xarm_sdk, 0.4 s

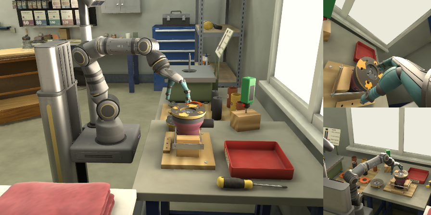R 382 -230 198, 8 -6 -100, 81 -58 10, 81, tips 13 -8 104, 17 87 105, 4 85 105. Base. Camera 397 -1211 521, -7 94 -34, 100 7 -2
arm.set_servo_cartesian([381.6, -230.2, 198.3, 174.4, -0.1, 54.3])
arm.set_gripper_position(850)
arm.move_thumb(12.5, -7.5, 104.0)
arm.move_index(17.3, 87.0, 105.0)
arm.move_middle(3.6, 84.8, 105.4)
base.move(0.0, 0.0, 0.0)

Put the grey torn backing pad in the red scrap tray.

arm.set_servo_cartesian([382.3, -229.9, 194.2, 174.4, -0.1, 54.3])
arm.set_gripper_position(759)
arm.move_thumb(12.5, -2.4, 104.3)
arm.move_index(17.5, 78.7, 104.9)
arm.move_middle(3.3, 78.8, 104.9)
